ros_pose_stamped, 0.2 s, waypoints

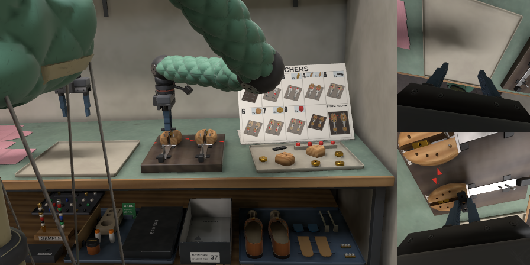R 769 47 101, 0 0 -100, -96 -30 0, 17. L 626 326 172, 0 0 -100, 30 -95 0, 70. Base. Camera -509 -623 507, 88 38 -29, 38 -92 -5
right_pose: {position: {x: 0.7694, y: 0.0474, z: 0.1014}, orientation: {x: -0.805, y: 0.593, z: -0.002, w: 0.001}}
right_gripper: {position: 0.0167}
left_pose: {position: {x: 0.6262, y: 0.3264, z: 0.1724}, orientation: {x: 0.988, y: 0.151, z: -0.001, w: 0.001}}
left_gripper: {position: 0.0700}
base: {forward: 0.0000, left: 0.0000, turn_left: 0.000}

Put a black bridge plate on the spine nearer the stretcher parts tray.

right_pose: {position: {x: 0.7694, y: 0.0474, z: 0.0954}, orientation: {x: -0.802, y: 0.597, z: -0.002, w: 0.000}}
right_gripper: {position: 0.0001}
left_pose: {position: {x: 0.6261, y: 0.3254, z: 0.1732}, orientation: {x: 0.988, y: 0.152, z: 0.000, w: 0.000}}
base: {forward: 0.0001, left: -0.0001, turn_left: -0.001}
